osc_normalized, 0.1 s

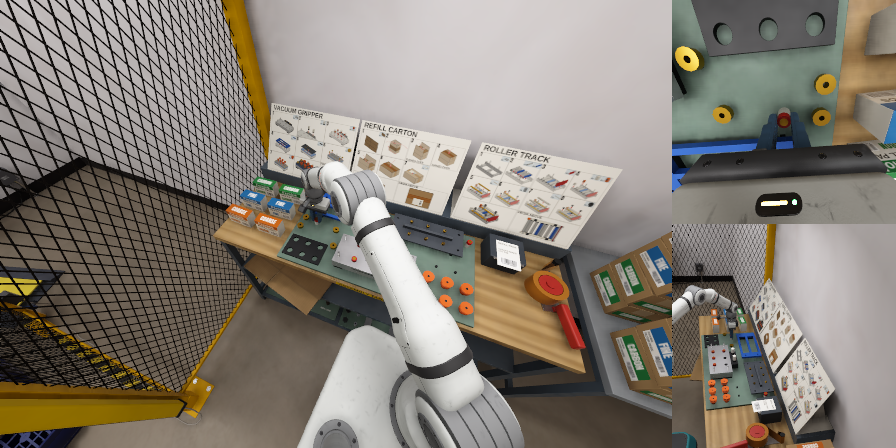R 503 539 827, -1 0 -100, -10 99 0, 18. Base. Camera -9 185 1573, 55 28 -79, 46 -89 0

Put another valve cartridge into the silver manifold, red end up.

[-0.006, -0.041, 0.069, 0.000, 0.000, 0.000, 1.00, 0.000, 0.000, 0.000]
